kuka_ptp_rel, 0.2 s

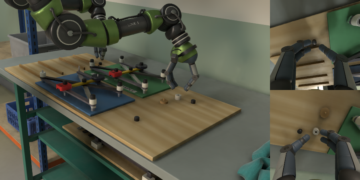R joints 17 28 72 -32 -77 -125, 636 -444 66, -1 1 -100, -33 95 1, 28, tips 0 -23 146, 12 22 147, -12 22 146. L joints -10 41 49 39 -96 82, 667 49 58, 0 0 -100, -33 -94 0, 21, tips 0 19 146, 12 -19 147, -12 -18 147. Torso joints 681. Base. Camera -161 -1029 429, 65 66 -37, 72 -69 4

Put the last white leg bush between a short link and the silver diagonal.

R: PTP_REL {A1 0.04, A2 0.05, A3 -0.45, A4 -0.03, A5 0.35, A6 0.18}
L: PTP_REL {A1 -0.02, A2 0.06, A3 -0.14, A4 -0.01, A5 0.06, A6 -0.03}
L: GRIP(21.2)
